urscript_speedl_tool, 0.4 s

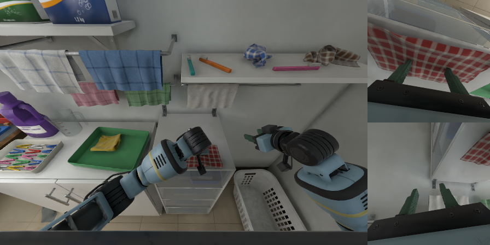R 291 384 339, -11 64 76, -93 20 -30, 51. L 39 500 321, -1 93 38, -100 0 -3, 81. Base. Head 0 43. Camera 1398, 0 68 73, 100 0 0

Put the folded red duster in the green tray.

speedl(in_tool([0.000, 0.000, 0.000, 0.00, 0.00, 0.00]), a=5) # right
rq_move(137) # right
speedl(in_tool([0.003, 0.001, 0.005, 0.00, 0.00, 0.00]), a=5) # left
rq_move(68) # left
set_base([0.000, 0.000, 0.000])
set_head([0.00, 0.00])
